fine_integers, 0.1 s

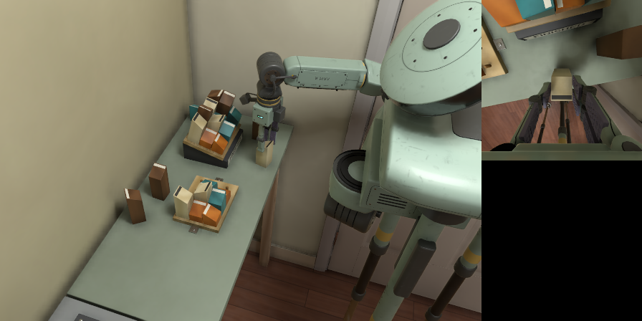R 491 -239 86, 0 0 -100, -26 -96 0, 36. Base. Camera 310 713 932, 19 -70 -69, -96 -28 2
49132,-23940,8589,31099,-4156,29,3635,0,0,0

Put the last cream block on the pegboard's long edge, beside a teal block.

49262,-23850,8889,31108,-4088,28,2715,-2,-4,0
